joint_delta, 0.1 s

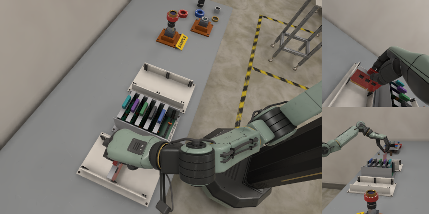R joints -54 32 85 -39 -79 43, 596 498 143, 29 3 -96, 95 8 30, 8, tips 19 43 149, 27 69 150, 5 70 149, -16 65 146. Torso joints 661. Camera 470 584 698, 15 -47 -87, -89 -46 9

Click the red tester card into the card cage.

R503519538512450459492t502520493i499488496m500496498r500500500
